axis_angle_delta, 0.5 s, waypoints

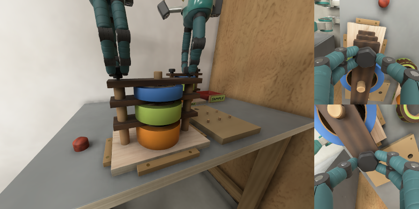R 400 -226 1013, 2 0 -100, 86 -52 1, 25, tips 0 -21 145, 12 21 147, -12 21 146. L 416 -57 1013, 0 -3 -100, 100 0 0, 25, tips 0 22 145, 12 -20 146, -12 -20 146. Base. Head -25 18. Camera 187 -39 1008, 86 -39 -32, -42 -91 0

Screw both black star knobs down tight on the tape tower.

right position: 0.2 0.0 0.0; rotation: 0.01 0.00 -1.00 67.5; gripper: 1.0; thumb: 0.0 1.7 -0.6; index: 0.0 -1.2 -0.4; middle: 0.0 -1.0 -0.3
left position: -0.1 -0.1 0.0; rotation: 0.00 -0.03 -1.00 67.2; gripper: 1.0; thumb: 0.0 -1.6 -0.6; index: 0.0 1.1 -0.3; middle: 0.0 1.0 -0.3
base: 0.0 0.0 0.0
